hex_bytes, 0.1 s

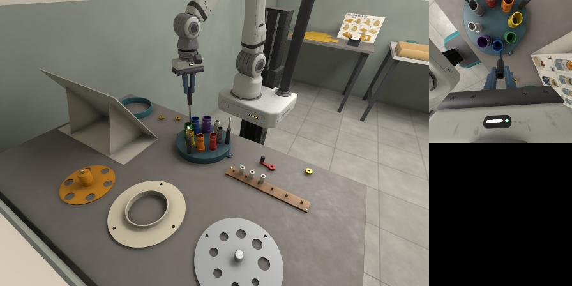R -85 363 773, 0 100 0, -84 0 -54, 17. Base. Camera 578, 3 63 77, 100 -5 0

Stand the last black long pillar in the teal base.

7FF7FE816800800800FFF800800800
